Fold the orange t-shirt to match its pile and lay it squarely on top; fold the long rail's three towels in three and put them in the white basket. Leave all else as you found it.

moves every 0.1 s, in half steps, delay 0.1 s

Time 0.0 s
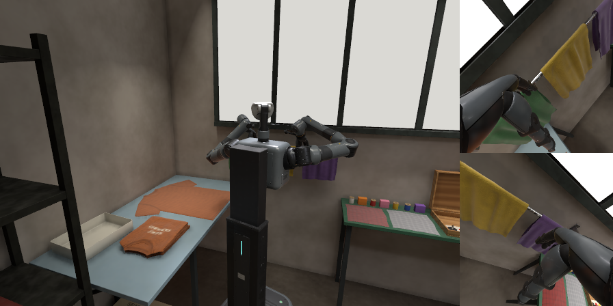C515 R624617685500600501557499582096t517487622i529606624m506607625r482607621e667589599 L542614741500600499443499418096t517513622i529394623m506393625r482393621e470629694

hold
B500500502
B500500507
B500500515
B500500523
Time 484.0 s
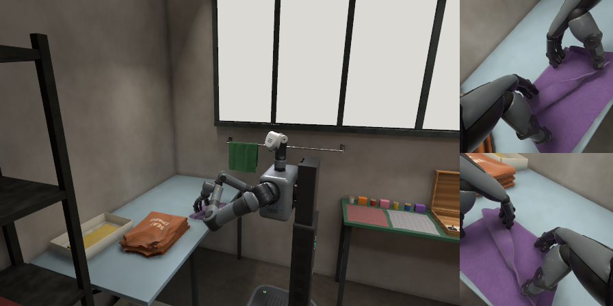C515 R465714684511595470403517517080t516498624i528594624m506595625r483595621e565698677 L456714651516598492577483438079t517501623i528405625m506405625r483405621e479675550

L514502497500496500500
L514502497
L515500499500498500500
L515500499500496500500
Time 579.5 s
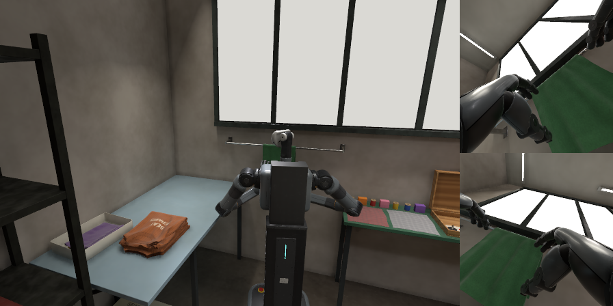C515 R616664713487498599500400498080t517498624i528595625m506594625r483595621e690688609 L571664729527499596500600501080t516501624i528405625m506405624r483405621e488698630

R492560507528498489500 L490562508530502489500
R492554512531500490500 L492554512532500490500
R496552517531500490500 L494550517532500490500
R498544522528500489500 L498544522528500489500
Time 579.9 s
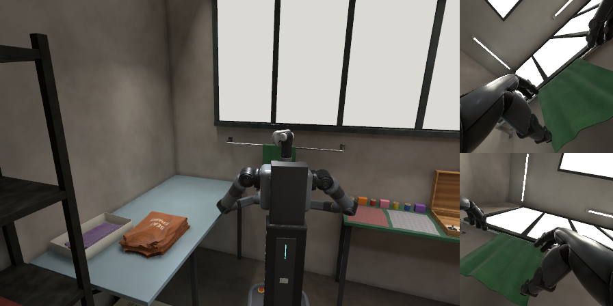C515 R615677715486476596492403475080t517498624i528595625m506594625r483595621e686690617 L569678731527474593509597524080t516501624i528405625m506405624r483405621e492698637

R500534523524500491500 L503534525524500491500
R502524521521500492500 L504524522521498492500e548496548
R503516518515500494500 L502514516517498494500e537492541
R502508510509500496500 L502506510509500496500e523494526
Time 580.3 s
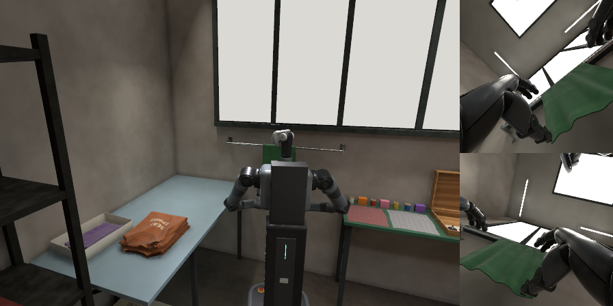C515 R615685719483459590485411456080t517498624i528595625m506594625r483595621e680692626 L569685735525454586515589543080t516501624i528405625m506405624r483405621e503699648

L501502504504500499500
R500498500 L500498500
hold
hold
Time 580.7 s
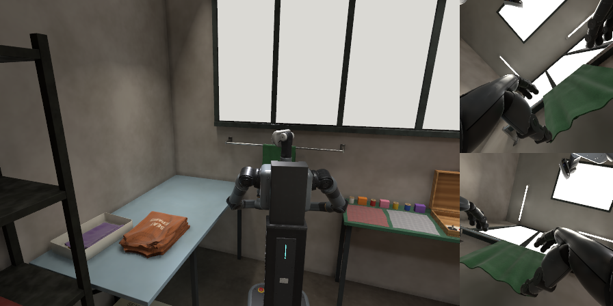C515 R615685721483455588484413453080t517498624i528595625m506594625r483595621e678692629 L570686736524449583517586548080t516501624i528405625m506405624r483405621e507698652

R500500504 L500500506
R501500513 L499498515
R502498523 L501494525
R503498529501500497500 L502492533
